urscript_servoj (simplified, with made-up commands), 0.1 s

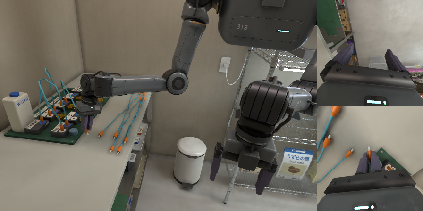R joints 17 2 57 84 51 -81 7, 327 -621 75, 18 -12 -98, 88 -43 21, 12. L joints 32 -14 -32 74 20 -110 15, 534 -31 226, 0 0 -100, 0 100 0, 94. Torso joints 617. Base. Camera 905 -124 590, -84 -25 -48, -32 95 6
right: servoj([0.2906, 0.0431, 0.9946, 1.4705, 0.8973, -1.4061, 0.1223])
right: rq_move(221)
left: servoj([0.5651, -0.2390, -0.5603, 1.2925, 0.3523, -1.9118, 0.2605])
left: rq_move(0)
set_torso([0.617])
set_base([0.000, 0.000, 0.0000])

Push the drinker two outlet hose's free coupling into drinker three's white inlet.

right: servoj([0.2481, -0.0818, 1.0216, 1.6161, 0.7763, -1.1007, 0.0919])
right: rq_move(255)
left: servoj([0.5641, -0.2393, -0.5609, 1.2934, 0.3528, -1.9109, 0.2609])
set_base([0.000, 0.000, 0.0001])
